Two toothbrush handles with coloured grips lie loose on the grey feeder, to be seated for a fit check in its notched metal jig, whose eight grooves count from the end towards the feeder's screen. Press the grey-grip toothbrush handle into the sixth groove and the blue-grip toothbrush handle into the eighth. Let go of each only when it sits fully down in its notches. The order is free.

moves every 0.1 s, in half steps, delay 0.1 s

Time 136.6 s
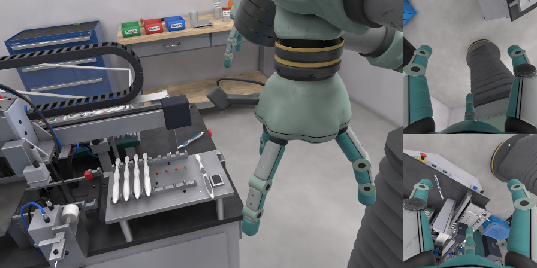C532 R527557438500600500522500402142t500418647i571541647m429541647e527520372 L523562315500600500478500598142t500582647i571459647m429459647e555515254

R504496499 L504498499
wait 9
Re504490494
Re514466487
Re526442483
Re536424481
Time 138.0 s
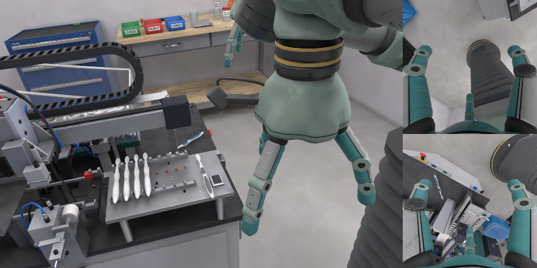C532 R527557438500600500522499402142t500418647i571541647m429541647e528515371 L523562316500600500478500598142t500582647i571459647m429459647e555515254

Re543416483
Re549410489
Re554410496
Re560408502
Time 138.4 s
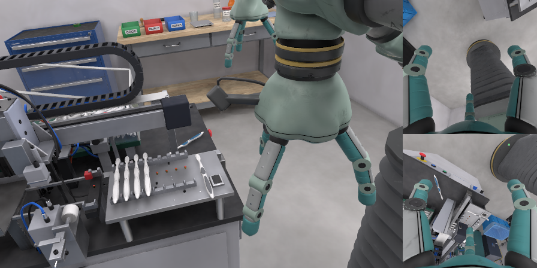C532 R527557438500600499522499402142t500418647i571541647m429541647e536501369 L523562315500600500478500598142t500582647i571459647m429459647e555515254

Re563408512
R501496497e567410521
Re569412529
Re570420537
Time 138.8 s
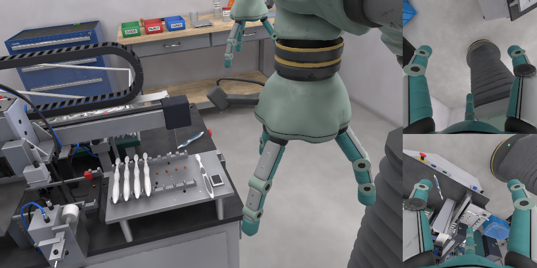C532 R527557438500600499522499402142t500418647i571541647m429541647e546487372 L523562315500600500478500598142t500582647i571459647m429459647e555515254

Re554442532
hold
hold
hold
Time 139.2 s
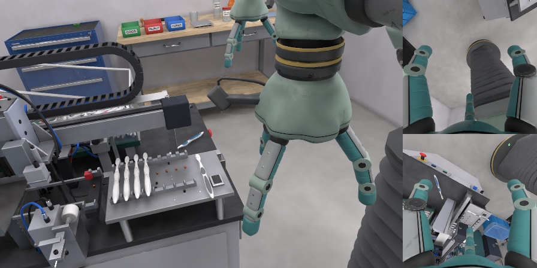C532 R527557438500600500522500402142t500418647i571541647m429541647e553479376 L523562316500600500478500598142t500582647i571459647m429459647e555515254

hold
hold
hold
Re501498504
Re519482517
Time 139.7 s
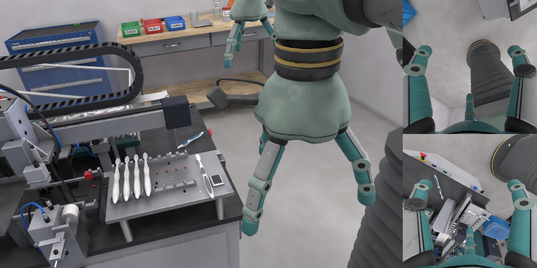C532 R527557438500600500522500402142t500418647i571541647m429541647e554479376 L523562315500600500478500598142t500582647i571459647m429459647e555515254

Re535466532
Re547458545
Re553456554
R499502492t500506500i495497500m505497500e546466547
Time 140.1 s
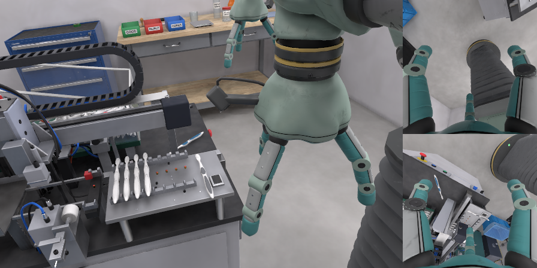C532 R527557438500600500522500402142t500418647i571541647m429541647e560473382 L523562315500600500478500598142t500582647i571459647m429459647e555515254

R491514474501506502500t500512500i490494500m510494500e520484516
R482532449501512502500t500511500i490494500m510494500e493506479
R471548423500520500500t500509499i491495499m509495499e471526447
R465562406500524500500t500506500i491495500m509495500
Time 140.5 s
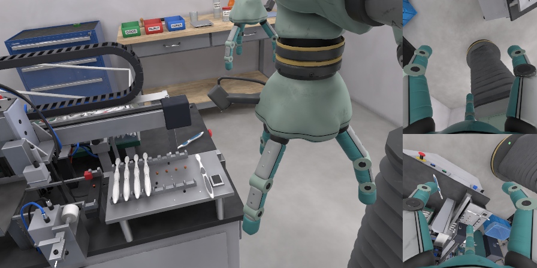C532 R525560434500600500519500402123t500430647i560535647m440535647e562471382 L523562316500600500478500598142t500582647i571459647m429459647e555515254

R463568399500526500500t500505500i490495500m510495500
R461572395500526500500t500506500i490494500m510494500
R461572395500526500500t500507500i490494500m510494500
R461574395501526502500t500508500i490494500m510494500
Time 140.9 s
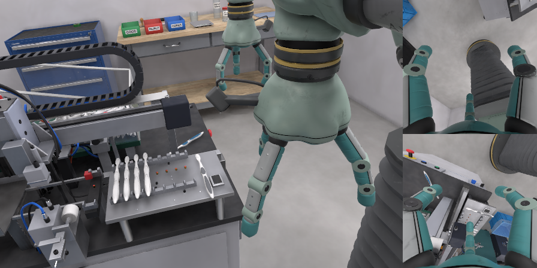C532 R518571419500600500505500400100t500438647i549528647m451528647e556479368 L523562315500600500478500598142t500582647i571459647m429459647e555515254

R463574394501528502500t500508500i490494498m510494498e465566413
R461574393501528502500t500508500i490494494m510494494
R461574395498528501500t500508500i490494490m510494490e472568425
R456576397498526501500t500508500i489494488m511494488e475564439
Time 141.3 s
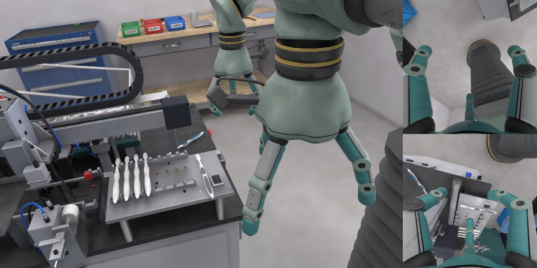C532 R512583403500600501490501400073t500448647i536520643m464520643e551489355 L523562315500600500478500598142t500582647i571459647m429459647e555515254

R451580407498526501500t500512495i490494492m510494492e470568451
R443582422500526500500t500512491i490494496m510494496e463570466
R437582446501522502500t500512489e452574485
R434576470499516503500t500512490e448574501
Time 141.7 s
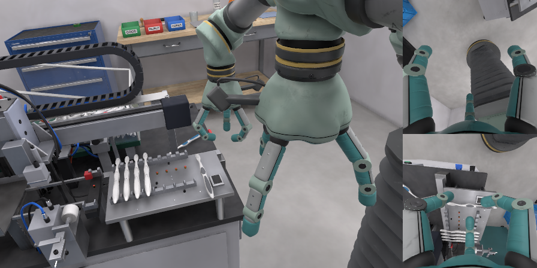C532 R503595389500600500476501403045t500463640i523513633m477513633e546499348 L523562315500600500478500598142t500582647i571459647m429459647e555515254

R439564496499510503500t500509494e446566517
R451548511t500507498
R469528513t500505500
Rt500494503i498499499m502499499
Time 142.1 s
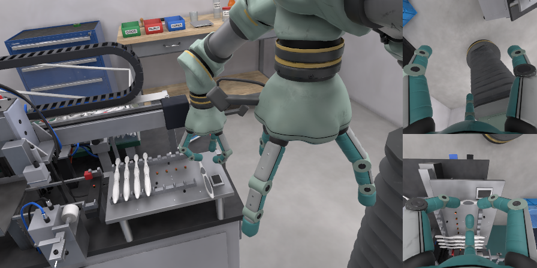C532 R494605388500600500471500404033t500474633i520512633m480512633e539507351 L523562315500600500478500598142t500582647i571459647m429459647e555515254

Rt500498501i499500500m501500500
Rt500503499
hold
hold
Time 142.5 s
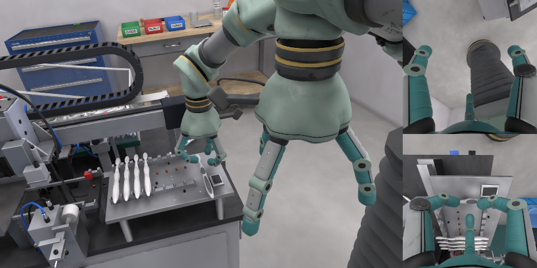C532 R492607388499600500471500404031t500474634i519511633m481511633e539508351 L523562315500600500478500598142t500582647i571459647m429459647e555515254

L502498499
hold
R504496499
R506494498
hold
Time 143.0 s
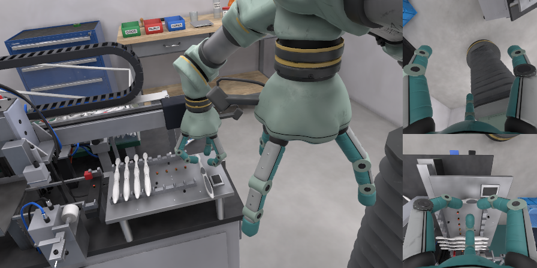C532 R492607388499600500471500404030t500477633i519512633m480512633e539508351 L523562315500600500478500598142t500582647i571459647m429459647e555515254

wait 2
R503498501
R501500504
R500502506
R497504510
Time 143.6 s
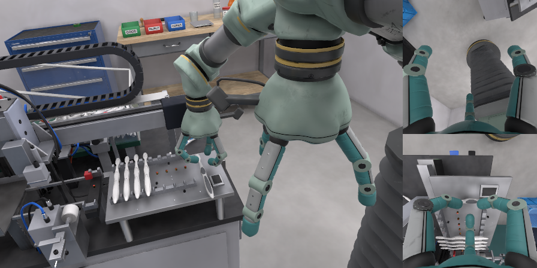C532 R493606388499600500471500404030t500477633i519512633m480512633e539508351 L523562315500600500478500598142t500582647i571459647m429459647e555515254

R498504511
R496506514499500498500
R498506513
R498508511
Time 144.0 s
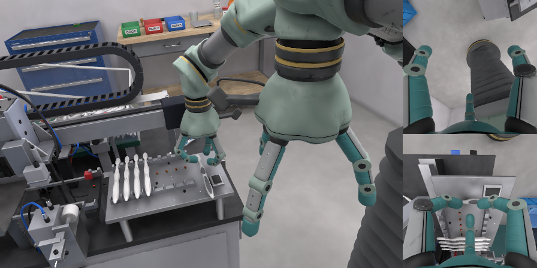C532 R492608390500600500471500404030t500477633i519512633m480512633e537509353 L523562315500600500478500598142t500582647i571459647m429459647e555515254

R500510506
R501512504
R503512501
R502512499
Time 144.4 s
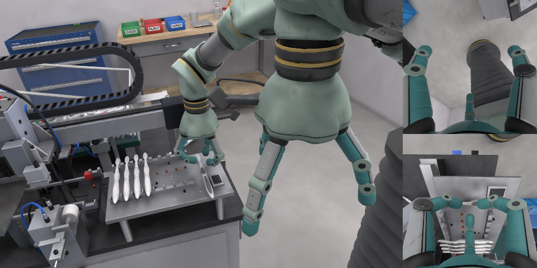C532 R491610391500600500471500404030t500477633i519512633m480512633e536510354 L523562315500600500478500598142t500582647i571459647m429459647e555515254

R502512499
R504514499
R504514499
R504514499
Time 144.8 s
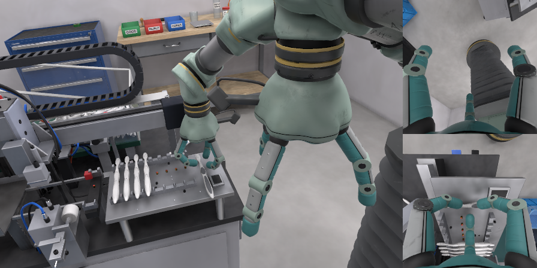C532 R491612391500600500471500404030t500477633i519512633m480512633e535512354 L523562315500600500478500598142t500582647i571459647m429459647e555515254

R502514499
R502514499
R502512499
R503512501
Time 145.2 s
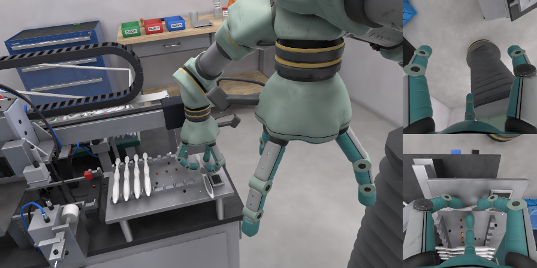C532 R491615391500600500471500404030t500477633i519512633m480512633e534513354 L523562315500600500478500598142t500582647i571459647m429459647e555515254

hold
hold
R504500499
hold
